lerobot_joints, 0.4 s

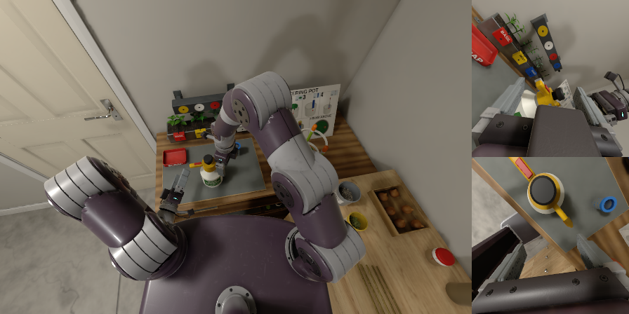R joints -34 48 0 105 -1 26 145, 404 44 250, 1 0 -100, 94 -34 1, 94. L joints 47 54 83 69 -64 -105 33, 361 230 215, 98 -22 3, -15 -53 84, 94. Torso joints 891. Base. Camera 10 2 952, 52 0 -86, 1 -100 0
{"right_j1.pos": -34.3, "right_j2.pos": 48.0, "right_j3.pos": 0.2, "right_j4.pos": 105.3, "right_j5.pos": -1.0, "right_j6.pos": 25.9, "right_j7.pos": 145.3, "right_grip.pos": 100, "left_j1.pos": 47.5, "left_j2.pos": 54.3, "left_j3.pos": 83.3, "left_j4.pos": 68.7, "left_j5.pos": -63.6, "left_j6.pos": -104.6, "left_j7.pos": 33.2, "left_grip.pos": 100, "t1.pos": 891.5, "forward.pos": 0.0, "left.pos": 0.0, "turn_left.pos": 0.0}

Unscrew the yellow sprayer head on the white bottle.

{"right_j1.pos": -38.8, "right_j2.pos": 59.7, "right_j3.pos": -5.1, "right_j4.pos": 84.7, "right_j5.pos": -0.4, "right_j6.pos": 41.1, "right_j7.pos": 151.4, "right_grip.pos": 100, "left_j1.pos": 45.5, "left_j2.pos": 59.3, "left_j3.pos": 85.0, "left_j4.pos": 60.6, "left_j5.pos": -63.9, "left_j6.pos": -104.6, "left_j7.pos": 16.9, "left_grip.pos": 100, "t1.pos": 889.2, "forward.pos": 0.0, "left.pos": 0.0, "turn_left.pos": 0.0}
